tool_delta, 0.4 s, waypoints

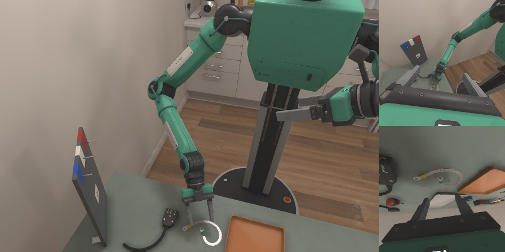R 43 855 485, 16 72 -68, 97 0 23, 66. L 240 347 472, -68 52 51, 68 19 71, 110. Camera 924, 0 65 76, 100 0 0

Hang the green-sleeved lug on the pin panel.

R502501505500500500500 L500500500500500500500
